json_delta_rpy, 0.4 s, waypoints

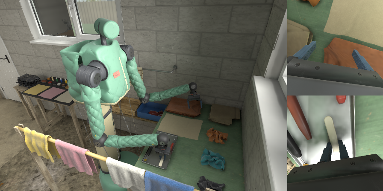R 551 -164 819, -1 0 -100, 100 3 -1, 21. L 684 470 912, 26 -33 -91, -97 -9 -25, 110. Base. Camera 836 -1029 1974, -37 77 -53, 92 40 -6

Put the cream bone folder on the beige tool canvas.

{"right": {"position": {"x": 2.6, "y": 14.3, "z": 41.8}, "rotation": {"roll": 0.2, "pitch": -0.3, "yaw": -0.5}, "grip": 0.17}, "left": {"position": {"x": -0.1, "y": 0.0, "z": 0.1}}}
